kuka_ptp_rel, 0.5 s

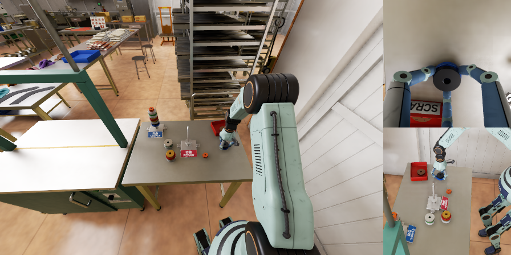R joints 23 40 100 6 33 -89, 451 -206 18, 0 0 -100, 48 88 0, 51, tips 0 -34 146, 29 17 146, -29 17 146. Torso joints 268. Base. Camera 48 182 718, 65 -24 -72, -35 -94 0

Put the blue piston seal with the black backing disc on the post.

PTP_REL {A1 0.07, A2 -5.35, A3 0.50, A4 -0.74, A5 4.79, A6 -0.70}
GRIP(35.7)
